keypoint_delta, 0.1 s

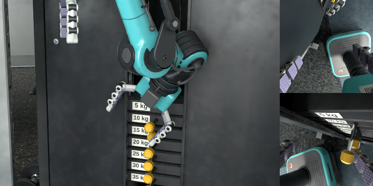R -17 298 957, -45 76 46, 79 58 -20, 116. L -162 99 969, 0 100 0, 28 0 -96, 116. Camera 871, 0 22 98, 100 -2 0

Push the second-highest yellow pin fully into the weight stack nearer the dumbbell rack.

R503500511500499499502499502 L500500500
